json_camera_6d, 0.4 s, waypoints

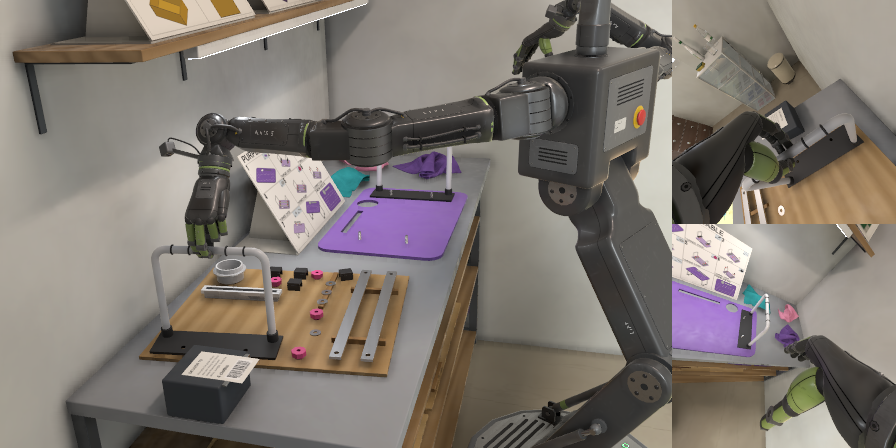R 547 -419 1914, 5 93 36, -70 -23 67, 96, tips 15 -12 123, 21 106 124, 4 106 125, -13 107 122, -28 104 102. L -248 47 1337, 7 87 48, 19 -48 85, 11, tips 15 -34 124, 23 -60 125, 6 -59 125, -10 -42 57, -22 -42 51. Base. Camera 742, -5 -93 -36
{"right": {"position": [0.547, -0.419, 1.914], "rotation": [-0.710, 0.289, -0.642, -0.702, -0.227, 0.675], "gripper": 0.096, "thumb": [0.015, -0.012, 0.123], "index": [0.021, 0.106, 0.124], "middle": [0.004, 0.106, 0.125], "ring": [-0.013, 0.107, 0.122], "little": [-0.028, 0.104, 0.102]}, "left": {"position": [-0.248, 0.047, 1.337], "rotation": [-0.979, -0.033, 0.202, 0.192, -0.483, 0.854], "gripper": 0.011, "thumb": [0.015, -0.034, 0.124], "index": [0.023, -0.060, 0.125], "middle": [0.006, -0.059, 0.125], "ring": [-0.010, -0.042, 0.057], "little": [-0.022, -0.042, 0.051]}, "base": [0.000, 0.000, 0.000]}

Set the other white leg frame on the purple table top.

{"right": {"position": [0.548, -0.419, 1.915], "rotation": [-0.710, 0.288, -0.642, -0.702, -0.228, 0.675], "gripper": 0.096, "thumb": [0.015, -0.012, 0.123], "index": [0.021, 0.106, 0.124], "middle": [0.004, 0.106, 0.125], "ring": [-0.013, 0.107, 0.122], "little": [-0.028, 0.104, 0.102]}, "left": {"position": [-0.248, 0.010, 1.321], "rotation": [-0.979, -0.034, 0.202, 0.193, -0.487, 0.852], "gripper": 0.000, "thumb": [0.017, -0.056, 0.116], "index": [0.022, -0.050, 0.121], "middle": [0.005, -0.047, 0.120], "ring": [-0.010, -0.041, 0.057], "little": [-0.021, -0.041, 0.052]}, "base": [0.000, -0.001, 0.000]}
